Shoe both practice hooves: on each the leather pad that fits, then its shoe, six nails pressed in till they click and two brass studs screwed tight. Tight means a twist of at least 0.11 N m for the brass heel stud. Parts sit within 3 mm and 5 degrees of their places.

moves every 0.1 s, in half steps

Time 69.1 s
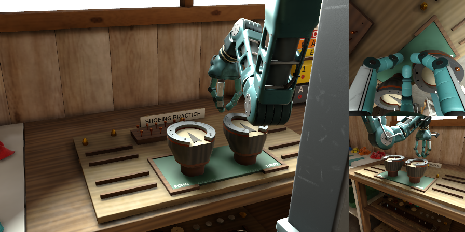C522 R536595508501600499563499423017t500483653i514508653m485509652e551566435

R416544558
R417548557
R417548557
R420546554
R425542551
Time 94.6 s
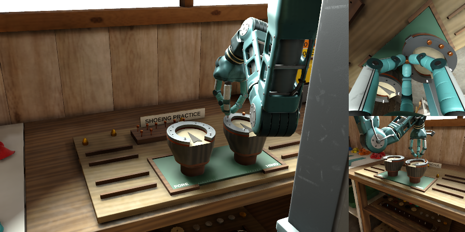C522 R541591494500600500568500426009t500488652i511507652m489506652e553568425

R500482500t500509497i489494495m511494495
R500488500t500511496i487492493m514492493
Rt500499502i501501502m499501502
Rt500501502i500500503m501500503
R500502500t500503501m501499502
R500506500t500504500i497498501m504498500
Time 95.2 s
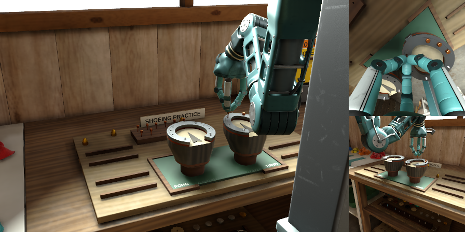C522 R541589494500600500568500426001t500492653i508505653m492504653e553568426

R500514500t500503498i497498498m504498498
R500520500t500507497i493496496m508495496
R500524500t500508496i492495495m509495495
R500526500
R501528501
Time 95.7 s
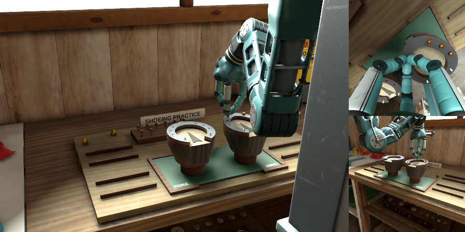C522 R540593494500600500568500426000t500493653i507504653m493504653e553568425

R501524501
R501516501500500500500
hold
hold
R492496506t500504498i496497498m505497498
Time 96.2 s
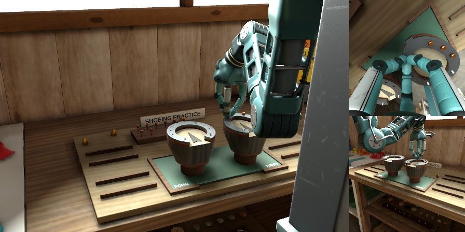C522 R540594494500600501568501427000t500493653i507504653m493504653e553568424

R476482511t500501500i499500500m501500500
R443494526500498500500t500498500i501501500m499501500
R415514535500496500500t500494499i505503499m495503499
R397532540500496500500t500491499i507504499m493504499
R395536542500496500500
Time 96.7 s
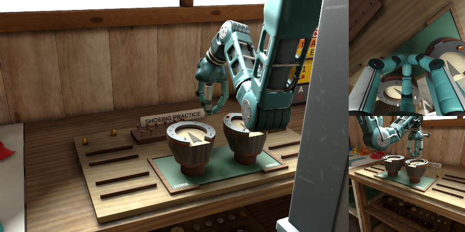C522 R525595501500600500569500428009t500487652i511506652m489506652e549567430

R397540543501496501500
R395540545501496501500
R395540545501496501500
R395538545
R398538542501496501500
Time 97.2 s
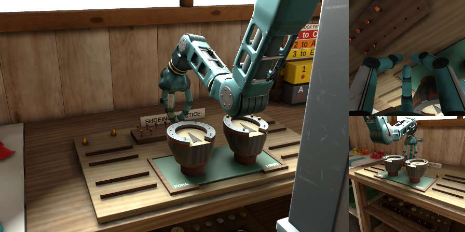C522 R499605512501600499572499430018t500483653i515509652m486508652e538562441

R407536539
R426528532
R448518523503498503500
R473508511
hold
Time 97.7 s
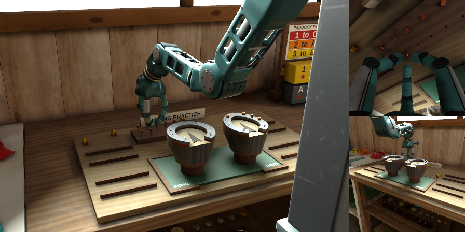C522 R482612518500600500573500432018t500483653i515509652m485508652e529555450

R501500501
hold
hold
R500500500
hold
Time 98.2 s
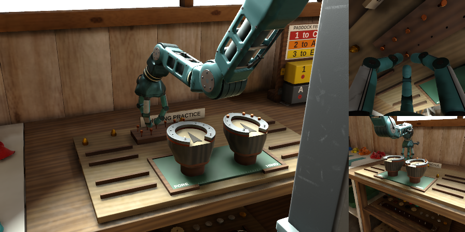C522 R482612519500600500573500432018t500483653i515509652m485508652e529555450

R500504500
R499512501
R499522501
R499528501
R499526501t500505500i496498500m504497500
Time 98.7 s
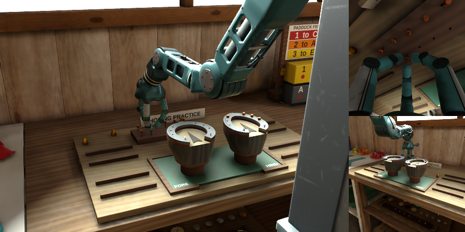C522 R481616519500600500573500432018t500483653i515509652m485508652e529555450

R500518500
R500512500t500505500i496498500m505497500
Rt500505500i496498500m505497500
Rt500505500i496498500m505497500
Rt500501499i499499499m502499499
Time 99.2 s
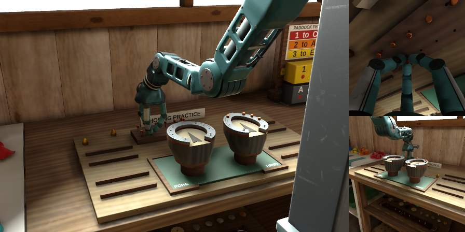C522 R481618519500600501573501432006t500489653i511506653m491505654e528555450

Rt500505497i493496496m508496495
Rt500510494i487492492m513492491
Rt500513493i484491490m516491489
R501488499i484491490
R503466500
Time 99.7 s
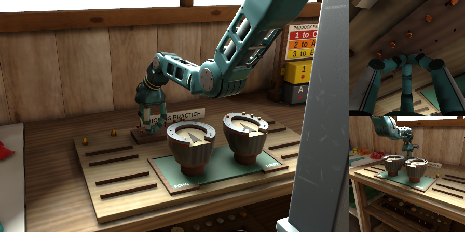C522 R481618519500600500573500432003t500490652i510506652m492505652e528555450

R519450491
R547446476
R572450461499502499500
R585454453
R592456452
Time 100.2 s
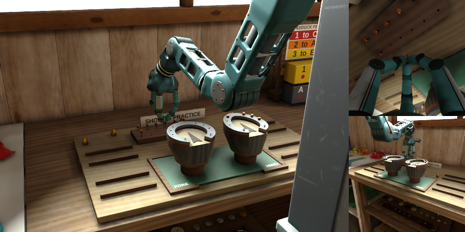C522 R494605512500600501573501431003t500490652i510506652m492505652e536561442

R593458450
R592460452
R590460450
R592460452
R593458450
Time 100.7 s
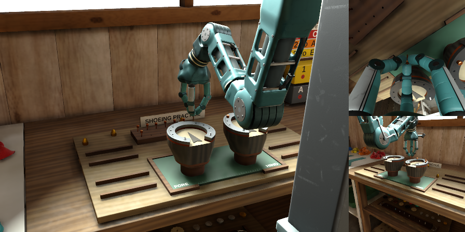C522 R517594500500600501573501431003t500490652i510505652m492505652e547567431

R592460452499502499500
R588464453
R575474461
R556488470
R533496482
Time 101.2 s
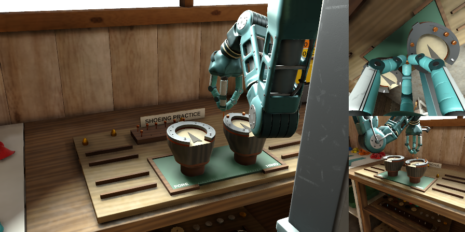C522 R536587489500600501572501431003t500490652i510505652m492505652e553568423

R514500494
hold
hold
R500500500
R500502500
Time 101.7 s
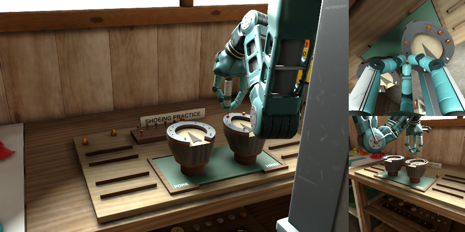C522 R539587488500600500572500431003t500490652i510505652m492505652e553569423

R499506501
R497510503
R499512501
R500512500
R500512500
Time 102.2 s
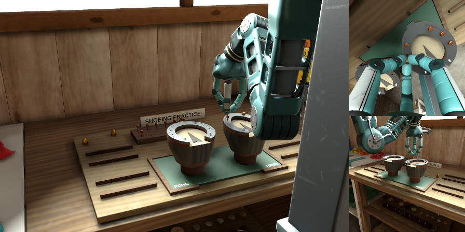C522 R539589488500600500572500431003t500490652i510505652m492505652e553569422

R501512499
R501512499
R501512499
R501512499
R500512497
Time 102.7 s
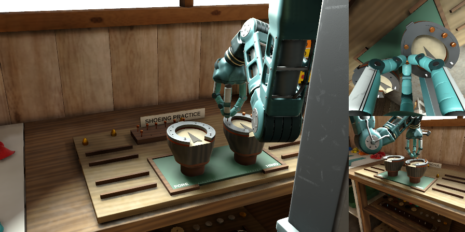C522 R539591488500600500572500431003t500491652i510505652m492505652e553569420

R500510497
hold
hold
hold
Rt500507496i490494494m509495495
R501500501t500501499i498499499m502499499
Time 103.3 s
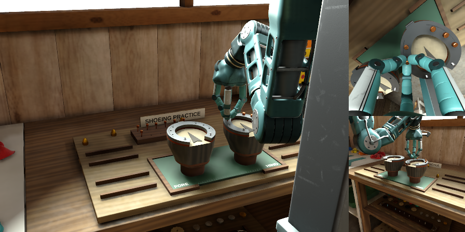C522 R539593488500600500572500431003t500491652i509505652m492505652e553569419

Rt500499500i501500500m499500500
R500498500t500499500i501501500m499501500
R500492500t500498500i502501500
R500486500t500501500i498499499m503498499
R499482501t500506497i492495496m508495495
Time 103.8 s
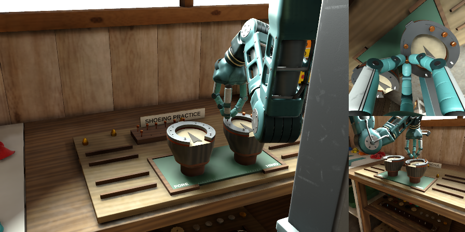C522 R539591488500600500572500431008t500488652i511506652m490506653e553569420

R500484500t500508496i490494495m510494494
R500490500t500504498i495497497m506497497
R500498500t500503499i496498498m505497498
R500502500t500498502i502501502m498501502
Rt500502502i499500502m501499502
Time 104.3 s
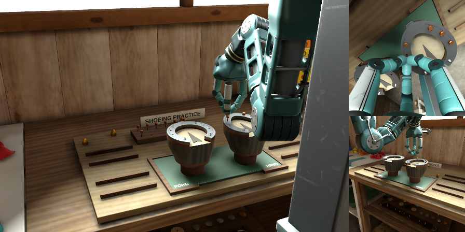C522 R539589488500600500572500431001t500491651i508504651m493504651e553569421

Rm502499501
Rt500505500i496498500m504498500
R500506500t500503499i498499499m503498499
R500516500t500506497i494497497m507496496
R500522500t500508496i491495495m510494494
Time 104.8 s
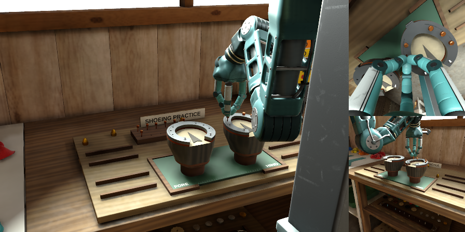C522 R539590488500600500572500431000t500492653i508504653m493504653e553569420

R500526500
R500526500
R501526501
R501520501
hold
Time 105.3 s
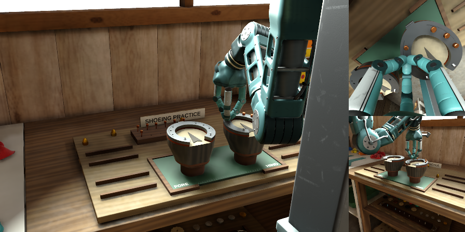C522 R539594488500600501572501431000t500493653i507504653m494504653e553569418

hold
R493496504t500507497i492496496m509495496
R481482509t500502498i497498497m504498497
R450490524499498501500t500494499i504502499m496502499
R421508535t500491499i507504500m492505499
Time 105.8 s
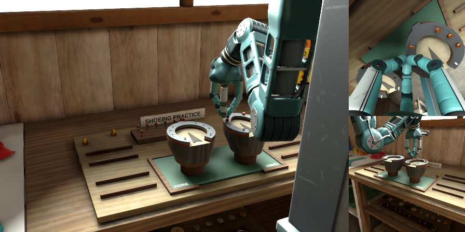C522 R535592490500600500572500431001t500491653i508505652m493504652e552569422

R402524540500496500500t500492500i507504501
R400532540i505503501
R398534542500496500500
R400534543501496501500
R401534544
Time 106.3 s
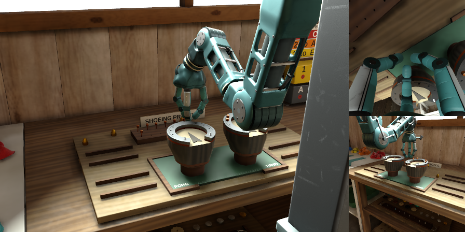C522 R510599500501600499575499433017t500483653i515508653m486508652e545566432

R402534543501498501500
R400532543501496501500
R400532543
R404532542501498501500
R412530538501498501500
